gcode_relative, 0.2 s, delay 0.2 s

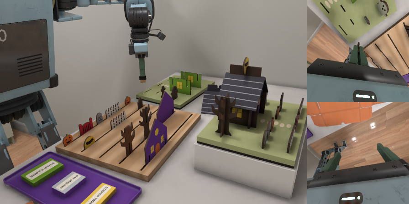R 310 -507 1057, 0 0 -100, 0 -100 0, 110. L 299 383 922, 0 0 -100, 73 -68 0, 4. Base. Camera 1026 -334 1235, -63 67 -40, 74 67 -5

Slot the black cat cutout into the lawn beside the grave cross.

T2 G91 G1 X5.3 Y21.4 Z-8.6 A0.0 B0.0 C15.4 S0.0
